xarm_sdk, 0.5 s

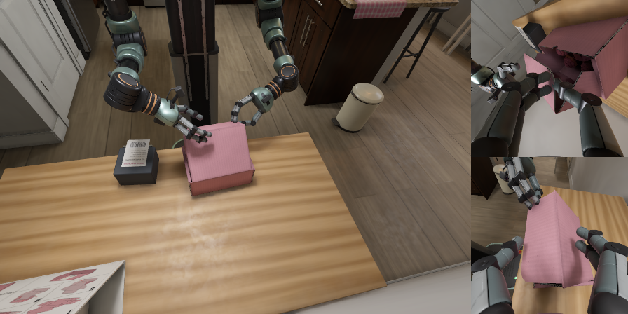R 370 -43 979, 6 79 -61, 99 4 15, 84, tips 0 -51 145, 12 50 147, -12 50 146. L 332 81 943, 35 -86 -36, 56 51 -65, 0, tips 0 12 146, 12 -6 146, -12 -4 145. Base. Camera 868 -95 1506, -56 19 -81, 24 97 6
right.set_servo_cartesian([370.5, -43.4, 978.5, 165.8, -51.0, 103.3])
right.set_gripper_position(564)
right.move_thumb(0.0, -50.9, 145.3)
right.move_index(11.5, 49.8, 146.9)
right.move_middle(-11.5, 49.9, 146.4)
left.set_servo_cartesian([332.1, 81.2, 942.8, -118.9, 41.7, -177.8])
left.set_gripper_position(0)
left.move_thumb(0.0, 11.9, 145.7)
left.move_index(11.5, -6.3, 145.8)
left.move_middle(-11.5, -3.6, 144.8)
base.move(0.0, 0.0, 0.0)

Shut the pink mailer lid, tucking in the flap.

right.set_servo_cartesian([380.5, -37.9, 954.5, 167.0, -51.3, 102.0])
right.set_gripper_position(565)
right.move_thumb(0.0, -51.1, 145.3)
right.move_index(11.5, 49.7, 147.0)
left.set_servo_cartesian([332.3, 81.4, 942.5, -120.0, 41.9, -178.2])
left.move_thumb(0.0, -16.0, 127.7)
left.move_index(11.5, 11.6, 137.2)
left.move_middle(-11.5, 7.4, 140.8)
base.move(0.0, 0.1, 0.0)
